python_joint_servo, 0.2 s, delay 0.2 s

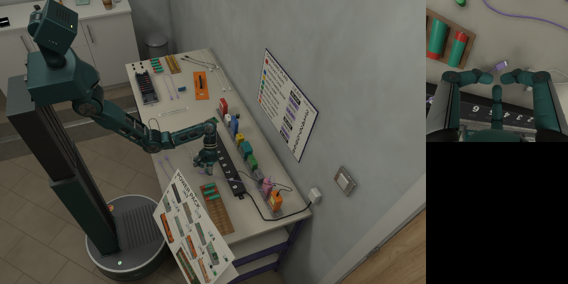R joints 12 29 80 -38 -107 -113, 490 -140 48, -14 9 -99, 7 99 8, 15, tips 0 -16 137, 14 8 137, -14 8 137. Torso joints 715. Base. Camera 204 -963 1298, 23 59 -77, 94 -35 1
arm.servo_j([0.201, 0.513, 1.388, -0.663, -1.875, -1.974])
arm.gripper.move(0.015)
arm.move_thumb(0.000, -0.016, 0.137)
arm.move_index(0.014, 0.008, 0.137)
arm.move_middle(-0.014, 0.008, 0.137)
torso.move(0.715)
base.move(0.000, 0.000, 0.000)

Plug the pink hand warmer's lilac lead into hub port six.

arm.servo_j([0.219, 0.503, 1.294, -0.649, -1.874, -1.796])
